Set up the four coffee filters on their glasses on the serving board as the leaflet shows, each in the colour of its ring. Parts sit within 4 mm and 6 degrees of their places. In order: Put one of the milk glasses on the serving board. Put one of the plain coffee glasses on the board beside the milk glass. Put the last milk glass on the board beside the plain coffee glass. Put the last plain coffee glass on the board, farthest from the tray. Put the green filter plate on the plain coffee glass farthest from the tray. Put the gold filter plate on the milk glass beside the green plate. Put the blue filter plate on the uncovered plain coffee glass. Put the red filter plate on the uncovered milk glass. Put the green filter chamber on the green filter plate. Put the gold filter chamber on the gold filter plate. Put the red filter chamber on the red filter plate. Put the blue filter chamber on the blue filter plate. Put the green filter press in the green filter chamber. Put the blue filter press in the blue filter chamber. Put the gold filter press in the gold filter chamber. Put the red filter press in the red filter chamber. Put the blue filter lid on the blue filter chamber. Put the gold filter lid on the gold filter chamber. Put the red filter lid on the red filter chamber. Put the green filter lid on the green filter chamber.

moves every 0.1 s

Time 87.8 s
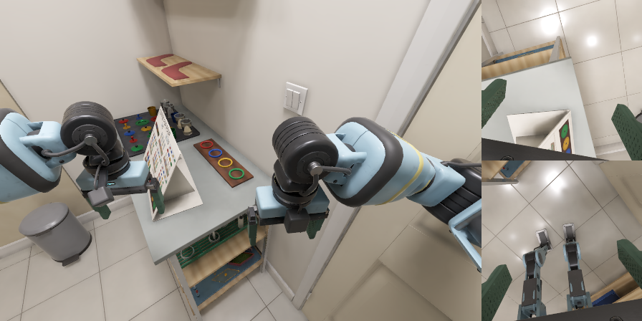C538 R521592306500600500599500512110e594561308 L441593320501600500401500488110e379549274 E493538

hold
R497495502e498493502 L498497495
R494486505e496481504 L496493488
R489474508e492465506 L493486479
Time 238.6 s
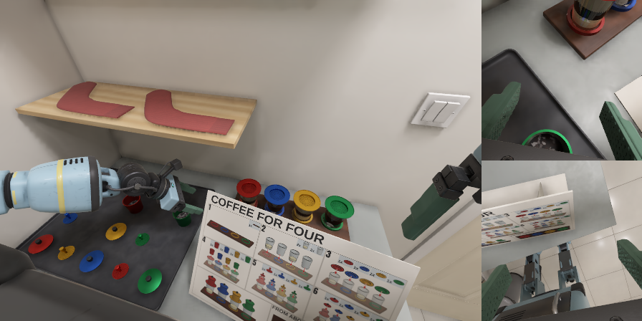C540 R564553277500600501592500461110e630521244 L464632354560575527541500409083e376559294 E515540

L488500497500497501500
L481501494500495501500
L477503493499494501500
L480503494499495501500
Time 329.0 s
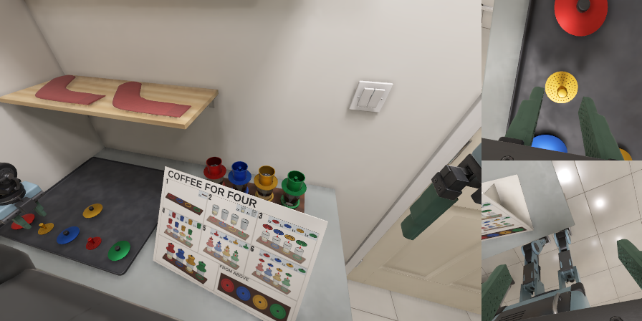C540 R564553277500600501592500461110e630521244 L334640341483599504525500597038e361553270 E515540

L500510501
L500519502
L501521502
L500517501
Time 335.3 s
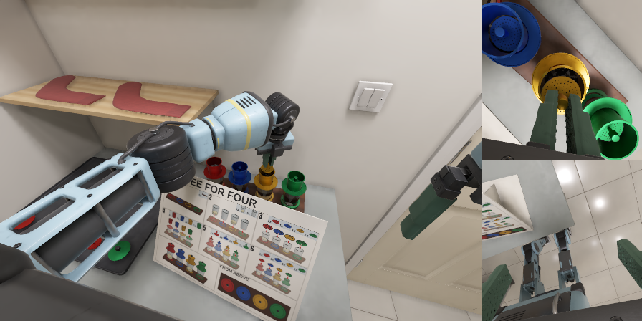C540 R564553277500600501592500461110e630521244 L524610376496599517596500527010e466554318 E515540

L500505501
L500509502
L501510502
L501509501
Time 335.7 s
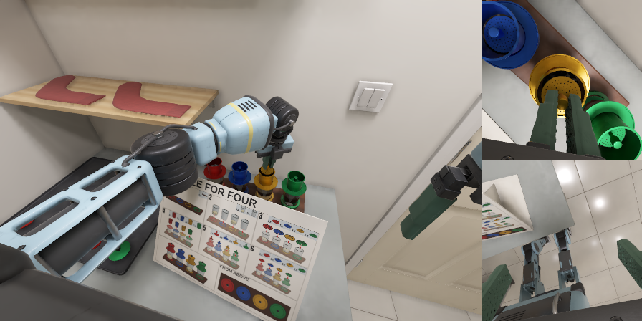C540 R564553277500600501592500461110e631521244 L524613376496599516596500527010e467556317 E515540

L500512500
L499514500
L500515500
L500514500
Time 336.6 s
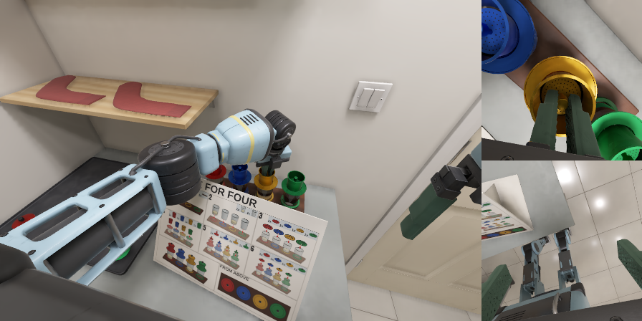C540 R564553277500600501592500461110e631521244 L524622376496598517596500527010e469560316 E515540

hold
L500500500500500500510
L500500500500500500509
hold
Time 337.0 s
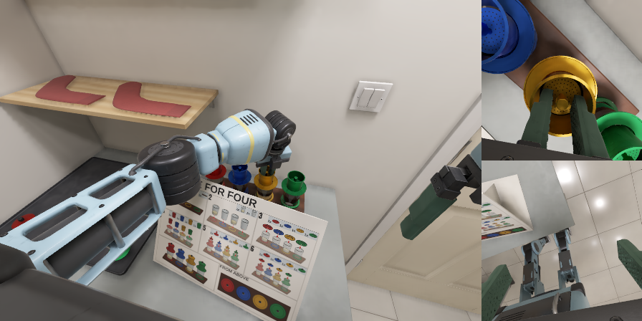C540 R564553277500600501592500461110e630521244 L524622376495598517596500527020e469560316 E515540

hold
hold
hold
L500492500
L499482499
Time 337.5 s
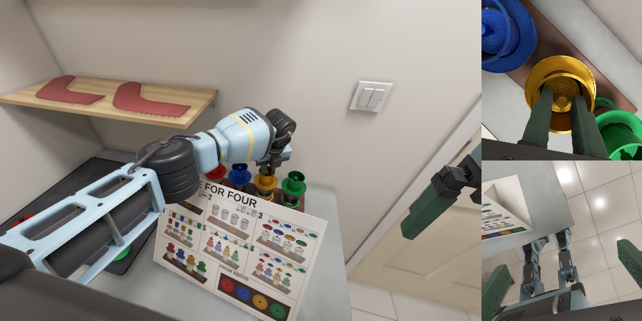C540 R564553277500600501592500461110e630521244 L524620376496598517596500527019e468560316 E515540

L492471498501499501500
L484466495501498501519
L474465492502498500500
L465468489503498501500
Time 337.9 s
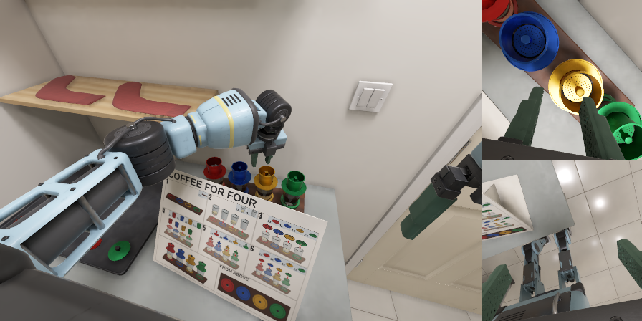C540 R564553277500600501592500461110e630521244 L515605373494598520596500530038e456554321 E515540

L460470486503497501500
L459472484503497501500
L458475482504498502500
L457477480504498502500
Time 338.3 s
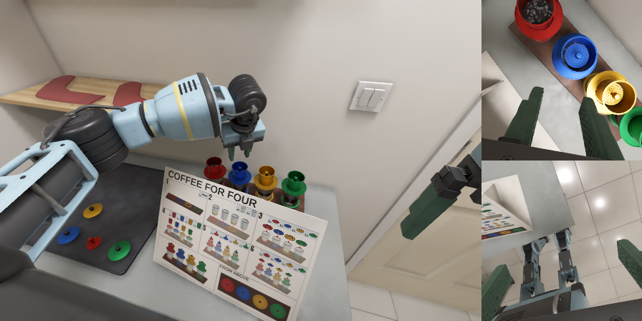C540 R564553277500600501592500461110e631521244 L497593366491596526594500533038e433549323 E515540

L456479479504497502500
L455482479503497502500
L454485480502498501500
L453486481501498501500
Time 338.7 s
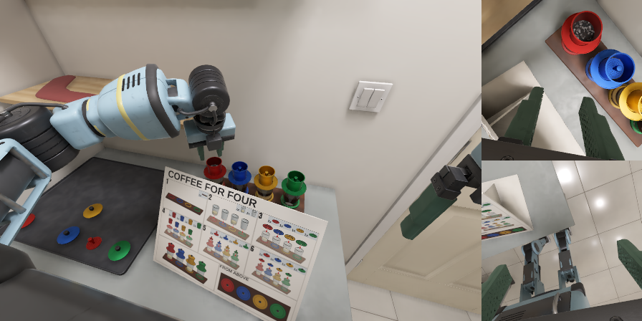C540 R564553277500600501592500461110e631521244 L477585357489595530593499536038e412546319 E515540

L452488482501498501500
L451491482500497501500
L451494482500495501500
L451497482501493501500
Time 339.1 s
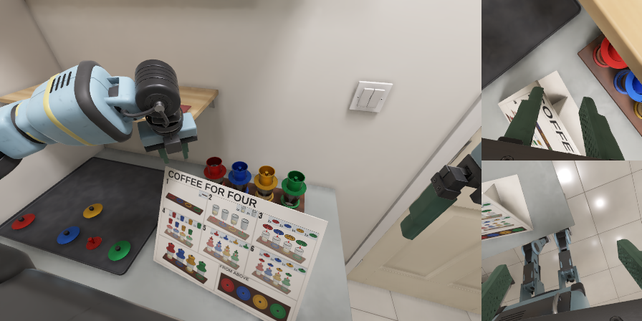C540 R564553277500600501592500461110e631521244 L456582349486594531591500542038e393545310 E515540

L450503481501491501500
L451508482502489502500e463500469
L454516485503487503500
L457523488504485503500
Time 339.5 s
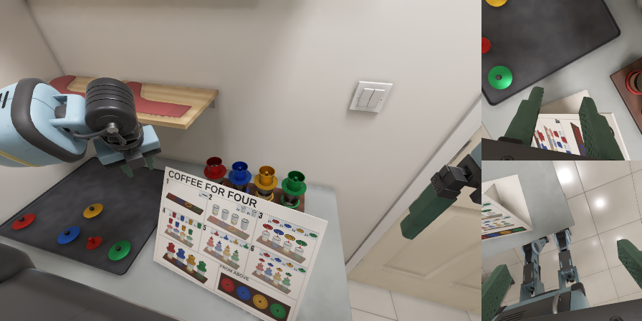C540 R564553277500600501592500461110e631521244 L435587342478592532582500557038e377546296 E515540

L460528491505484504500
L463530493505483505500
L465532494505483506500
L466532495505484506500
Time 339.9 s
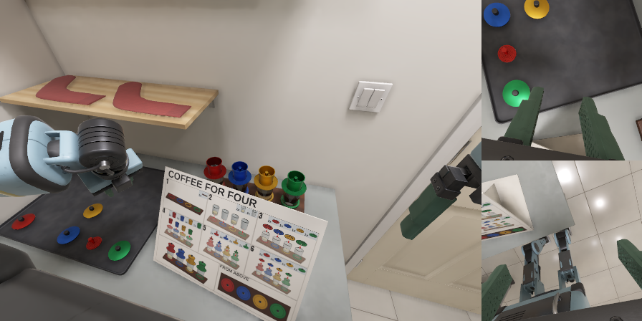C540 R564553277500600501592500461110e631521244 L420599339465588532567500574038e370550287 E515540

L467532496505484506500
L467532496505484507500
L467533495504484507500
L469532495504484507500
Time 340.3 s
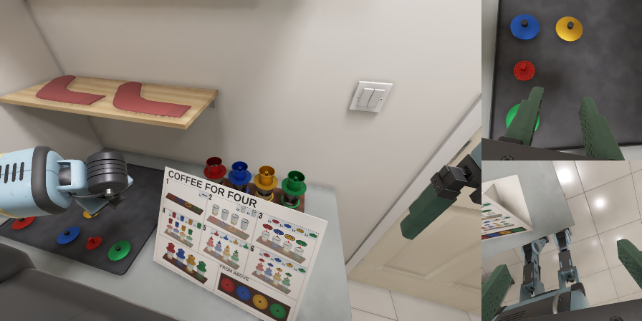C540 R564553277500600501592500461110e631521244 L403615336447581526544500590038e367554283 E515540

L470531494504485508500
L470530493503485509500
L471529493503485509500
L473527492502485509500e507510508
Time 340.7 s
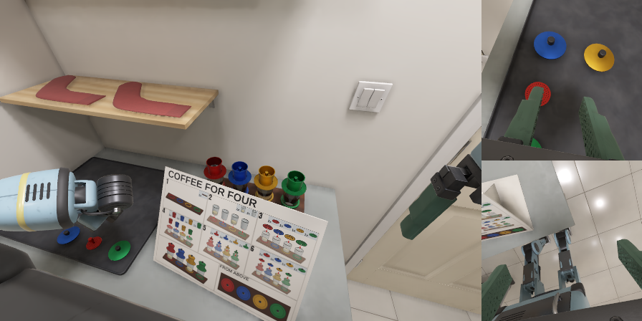C540 R564553277500600501592500461110e631521244 L390629333432572515522500598038e368559284 E515540

L475526490501485509500e507509509
L478524490501485508500
L483519491501488505500
L489514493500492502500
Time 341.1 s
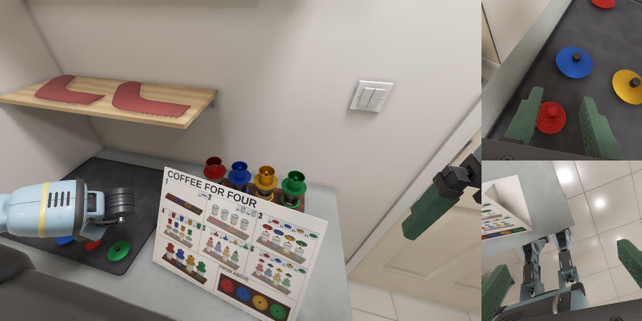C540 R564553277500600501592500461110e630521244 L381638328423564501502500600038e371562286 E515540

L495507497500495500500
L499502499
hold
hold
hold
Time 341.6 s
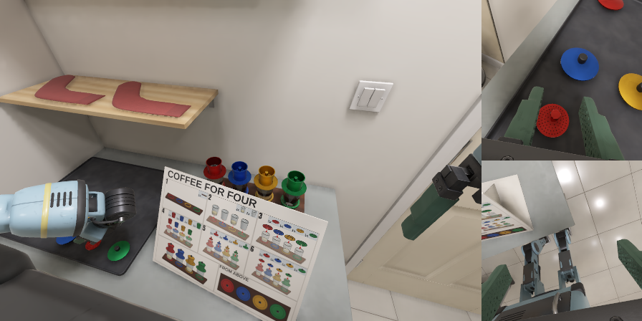C540 R564553277500600501592500461110e630521244 L381639328423564499498500600038e371563287 E515540

Le501497502
Le502494504
L501500500e502493505
Le502493505
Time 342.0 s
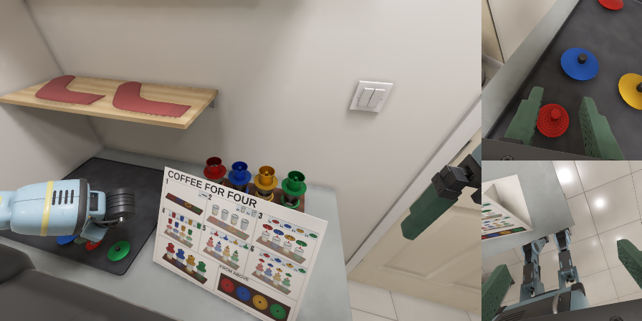C540 R564553277500600501592500461110e630521244 L381639328423564499499500600038e372561288 E515540

hold
hold
hold
hold
L498508500
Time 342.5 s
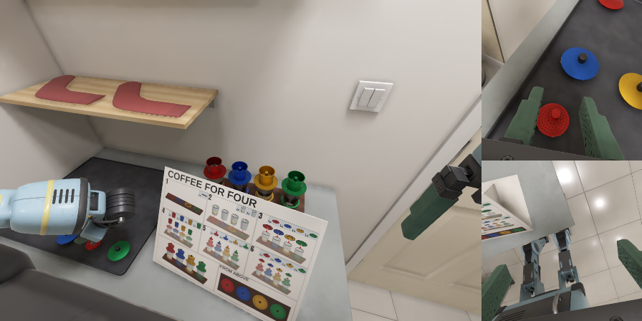C540 R564553277500600501592500461110e630521244 L381639328423564499499500600038e372560289 E515540

L497516500
L498518500
L500514500
L500508500
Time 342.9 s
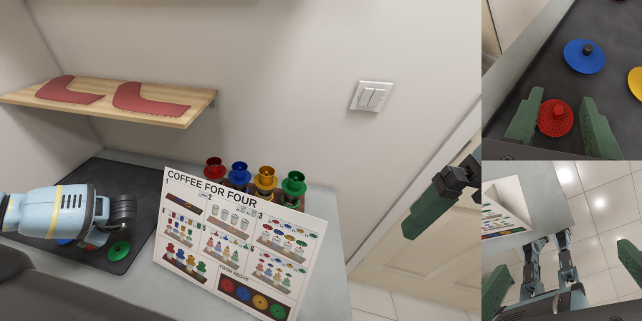C540 R564553277500600501592500461110e630521244 L380646328423564499498500600038e374563290 E515540

hold
hold
L501500500500500500462
hold
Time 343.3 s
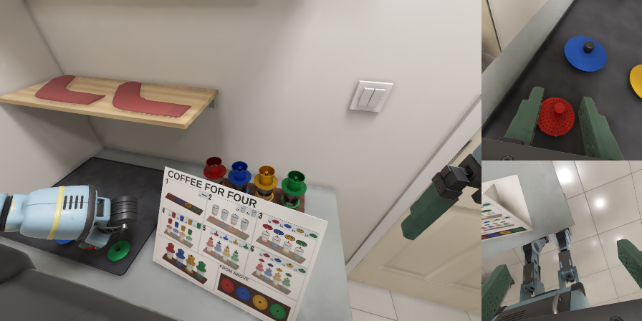C540 R564553277500600501592500461110e630521244 L380646328423564499499500600030e374563290 E515540

L500500500
hold
hold
hold
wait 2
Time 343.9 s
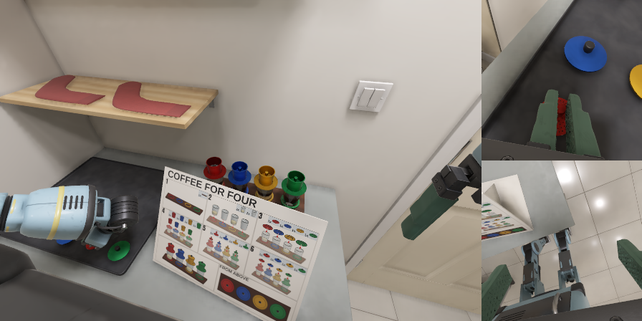C540 R564553277500600501592500461110e630521244 L380646328423564499499500600010e374563290 E515540

L500491500500502500500
L501480501500504500500
L503471504501509500500e490484491
L505466507500514500500
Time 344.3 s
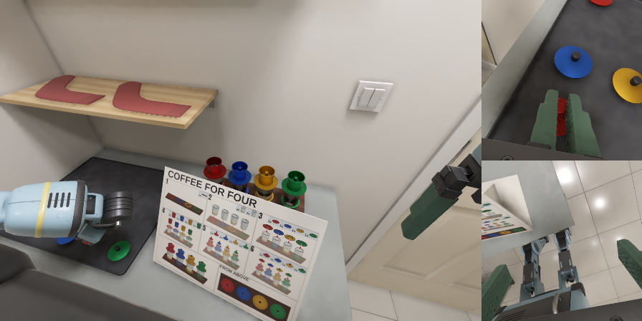C540 R564553277500600501592500461110e630521244 L381637330424564508509499600010e371559288 E515540

L509464512500517500500
L514466517500518501500
L521467522500518501500
L526469525500518500500
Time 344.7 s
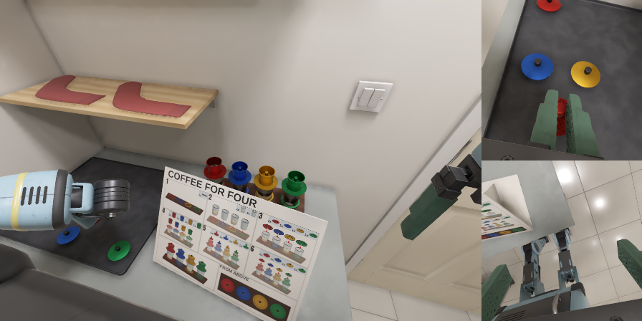C540 R564553277500600501592500461110e631521244 L387623336428564525533500594010e368554284 E515540

L528471525500518500500
L529472523500518500500
L529471520500518500500
L528469518500519500500
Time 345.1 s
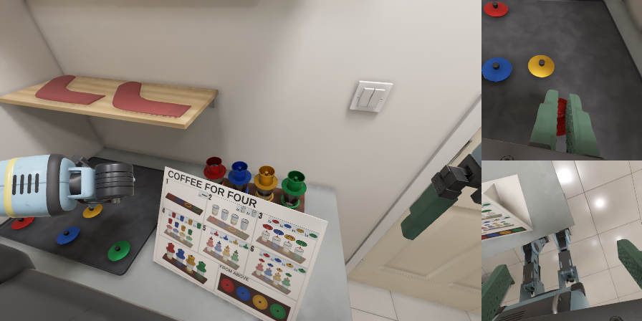C540 R564553277500600501592500461110e630521244 L400610347438564544558500582010e369552286 E515540

L527467516500519500500e501490501
L528467515500518500500e501488502
L532468516500518500500
L537470518500518500500
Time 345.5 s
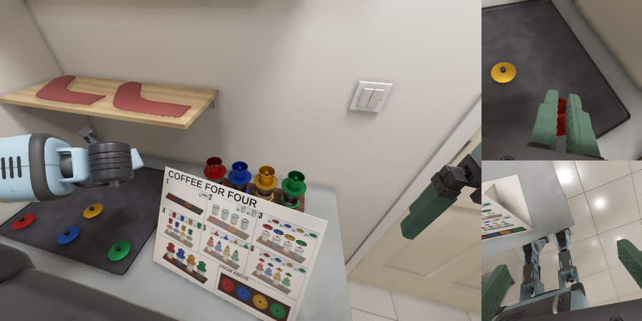C540 R564553277500600501592500461110e631521244 L415594355455564562581500559010e370547288 E515540

L542476516500519500500
L545481513500519500500
L549487510500518500500e516492519
L553490509500517500500
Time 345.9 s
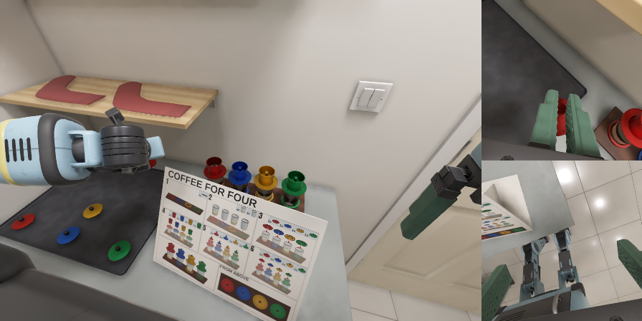C540 R564553277500600501592500461110e631521244 L436586360474564572594501534010e376544295 E515540

L555493508500513500500
L555495507500509499500
L553499507500501499500e544496533
L551503508501494500500e555496535
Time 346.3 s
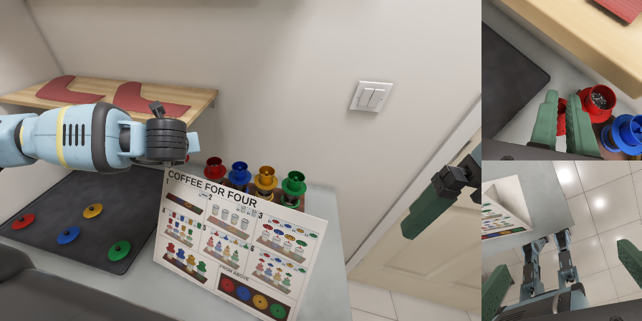C540 R564553277500600501592500461110e631521244 L460585364480564574596500527010e392542309 E515540

L549506514501488500500
L544509520500484500500
L537511526500483500500e564497520
L529514531500483500500e560497513
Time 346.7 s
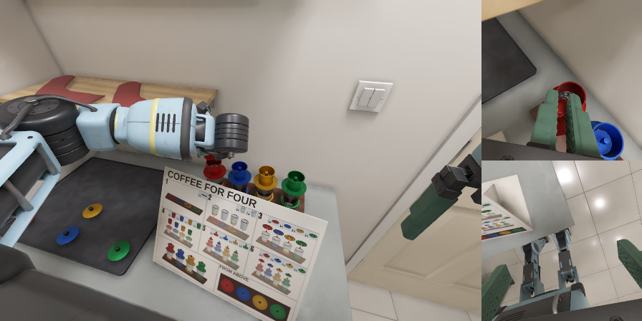C540 R564553277500600500592500461110e630521244 L478589373462564567587501549010e420542321 E515540

L520514532500482499500
L512515529500482499500
L504518526501482500500
L498518524501482500500
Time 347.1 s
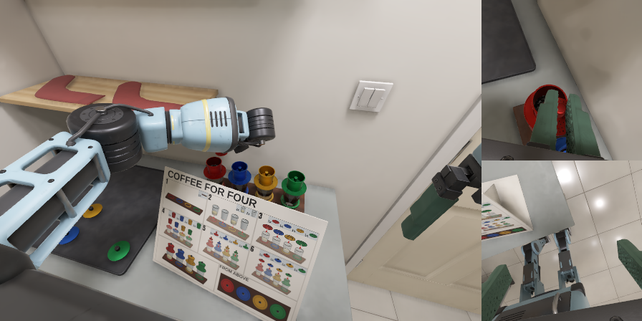C540 R564553277500600501592500461110e630521244 L483596386445564553570500572010e442547323 E515540

L492519521500483500500
L489520519500484500500
L490518516500487500500
L492514512500491500500
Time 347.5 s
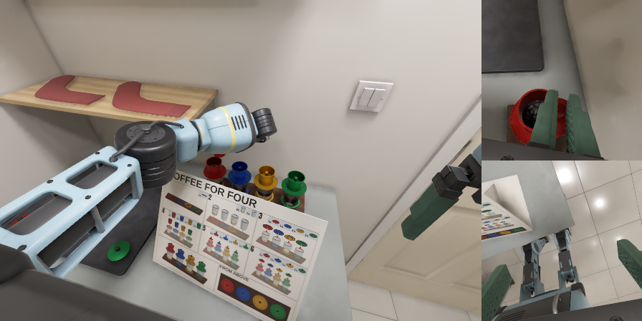C540 R564553277500600501592500461110e630521244 L479604393434565539552500586010e458554320 E515540

L494509507501495500500
hold
hold
hold
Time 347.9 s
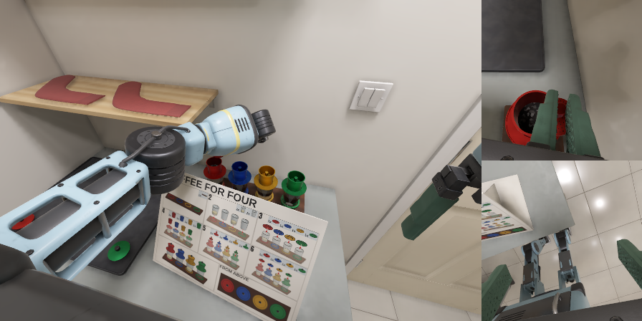C540 R564553277500600501592500461110e631521244 L478606395433564538549499587010e463556319 E515540

hold
hold
L494501495
L489503489
L489506489
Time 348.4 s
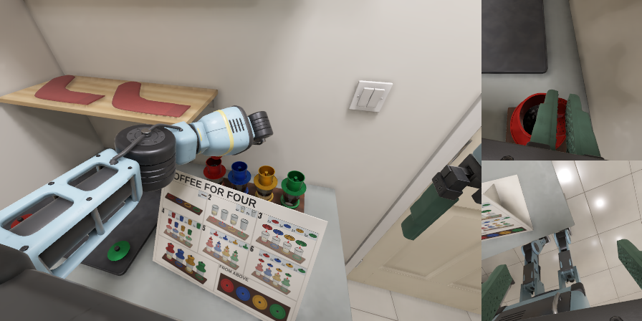C540 R564553277500600501592500461110e630521244 L476606392433564538549499587010e456555320 E515540

L492509491
L496510495
L499510499
L500511500
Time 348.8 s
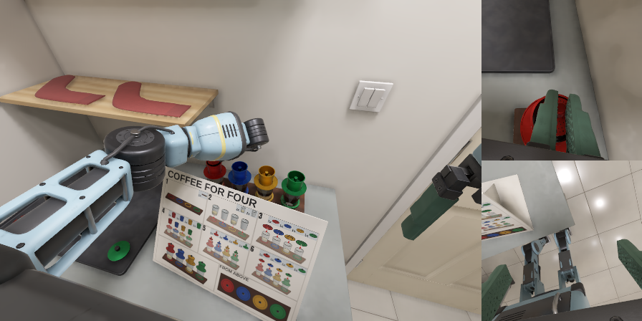C540 R564553277500600501592500461110e630521244 L474611390433564538549500587010e452557321 E515540

L500513500
L500515500
L501515500
L501512500
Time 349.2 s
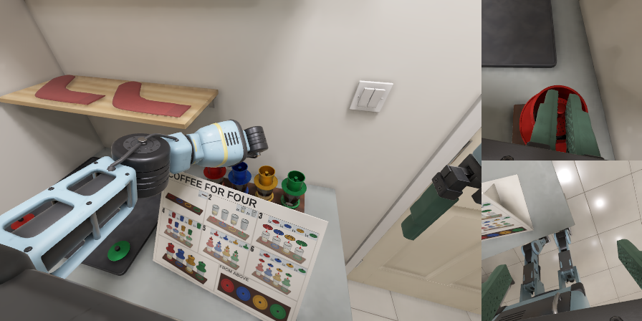C540 R564553277500600501592500461110e630521244 L474617390433564538549500587010e454561320 E515540

L500508500
L499505500
hold
hold
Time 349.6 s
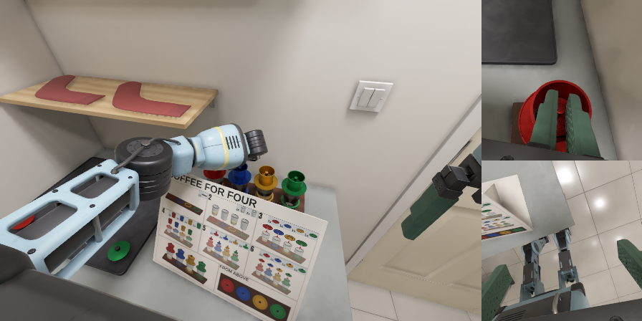C540 R564553277500600501592500461110e630521244 L474619390433564538549500587010e455562320 E515540

L500500500500500500510
L500500500500500500509
hold
hold
L500500500
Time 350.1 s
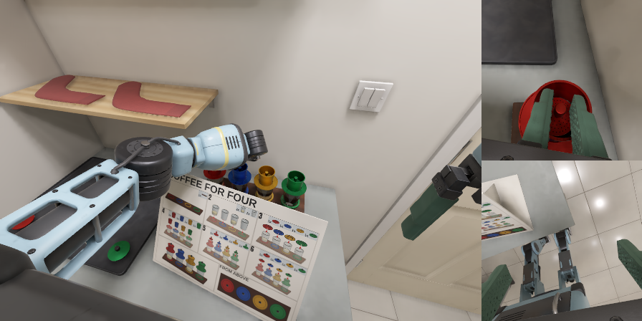C540 R564553277500600501592500461110e630521244 L474619390433564538549500587019e455562320 E515540

hold
hold
L500491500
L502481500499501500521
L508469501500504501500
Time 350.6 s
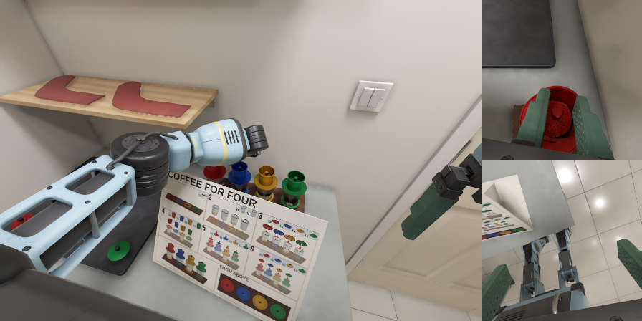C540 R564553277500600501592500461110e630521244 L475613390434564539550500586033e454560320 E515540

L515460501501507501500
L519454500501510501500
L519452499501513502500
L517451499500514501500
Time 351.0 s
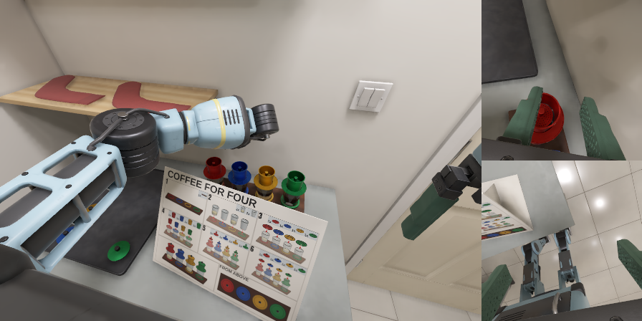C540 R564553277500600501592500461110e630521244 L482596390439562549563500578040e451549322 E515540

L515449498500514500500
L512449496500514500500
L507450493499514500500
L498451490498513499500
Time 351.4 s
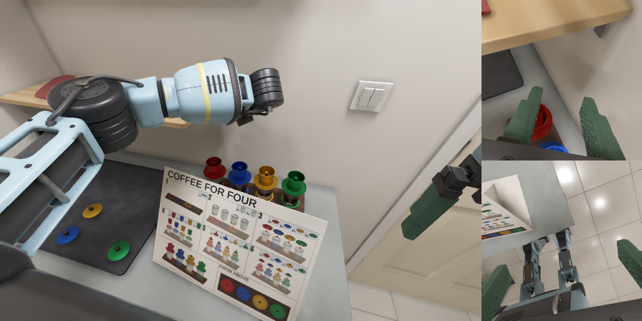C540 R564553277500600501592500461110e630521244 L487573388451562561578500563040e443536322 E515540

L490453487498513498500
L480459484496512497500
L471465481495510497500e452480490
L464473479495508497500
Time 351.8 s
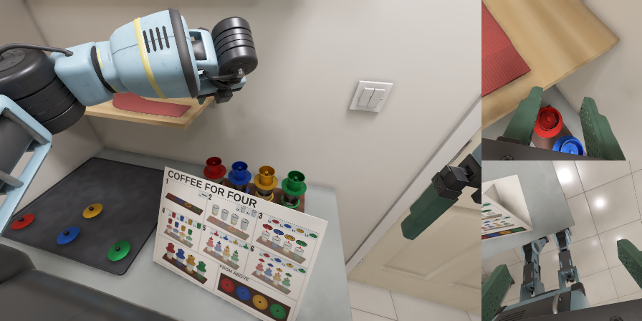C540 R564553277500600501592500461110e631521244 L477553380467568565589500546040e425526319 E515540

L459481479494507497500
L455490479494506498500
L453496479495505498500
L452501480495503498500
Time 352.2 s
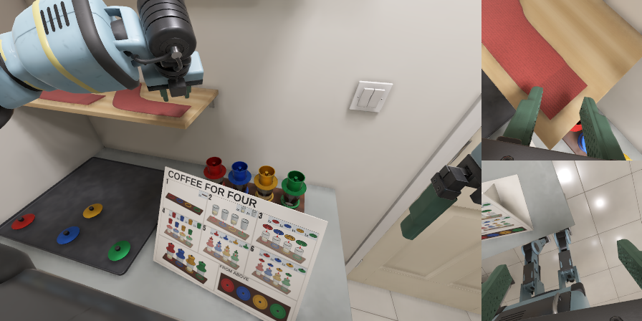C540 R564553277500600501592500461110e631521244 L457549370475574563593500537040e402525312 E515540

L452505480494501498500
L452509479494500498500
L453513478495498498500
L454518479495496498500e465511471
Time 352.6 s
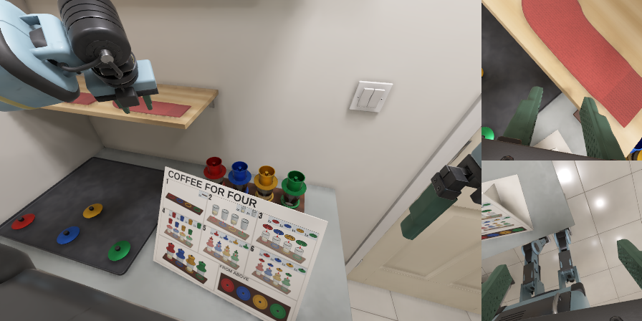C540 R564553277500600501592500461110e631521244 L439552362477578558593499537040e383531300 E515540

L455522480494494498500
L458528483494493498500
L460533487495492498500
L463537491495491498500
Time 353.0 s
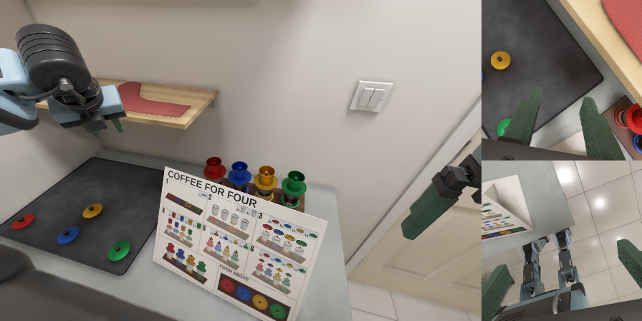C540 R564553277500600501592500461110e631521244 L418566354474584548588500548040e370537287 E515540

L465540493495491498500
L466541493495492497500
L467541492496492497500
L467541492496492498500
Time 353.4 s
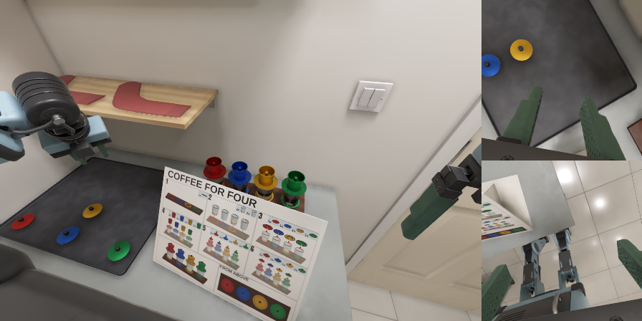C540 R564553277500600501592500461110e631521244 L403584350472588538581500559040e364544277 E515540

L467541492496492497500
L467541492497492497500
L468541491497492497500
L468541491497493497500
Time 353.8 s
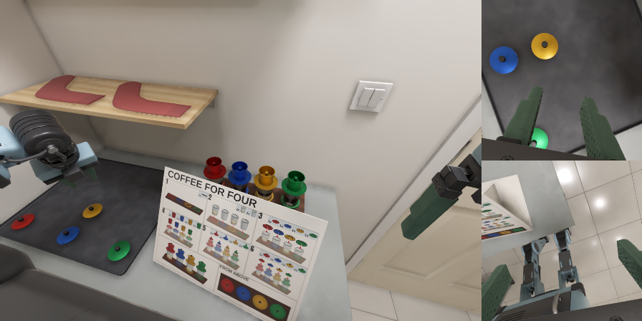C540 R564553277500600501592500461110e631521244 L388603347472591530573500568040e360547268 E515540

L468541491497493497500
L468540490497492497500
L469540488497491497500
L469540487497491496500
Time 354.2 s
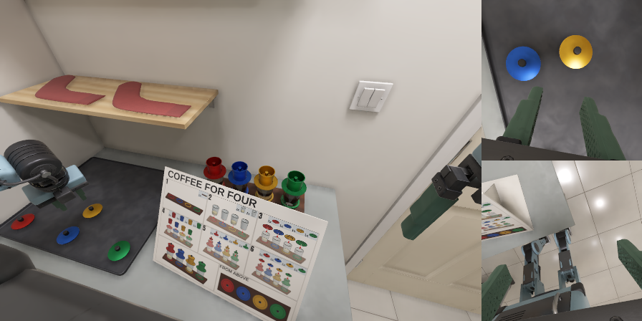C540 R564553277500600501592500461110e631521244 L376619342473594523565500576040e358548262 E515540

L469539487497491496500
L469539487498491497500
L471536487499491498500
L477528489500492499500
